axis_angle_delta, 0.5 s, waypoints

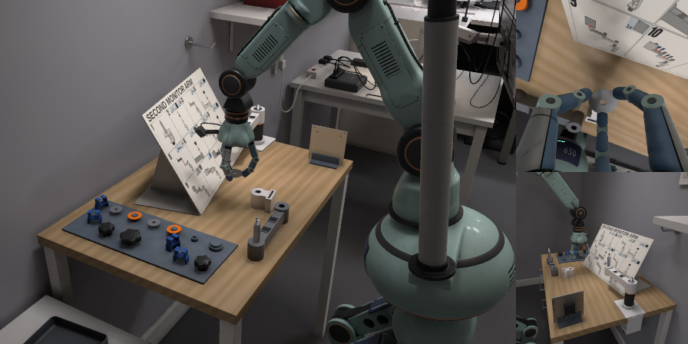R 423 33 883, 0 1 -100, 0 -100 -1, 37, tips 0 -26 146, 24 13 146, -23 14 146. Base. Camera -130 1076 1529, 37 -80 -48, -90 -44 5

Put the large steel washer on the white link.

position: 0.7 -12.1 3.1; rotation: -0.93 0.35 -0.01 0.7; gripper: 2.2; thumb: 0.0 0.9 -0.3; index: -1.2 -0.8 -0.5; middle: 1.1 -0.5 -0.4
base: 0.0 0.0 0.0
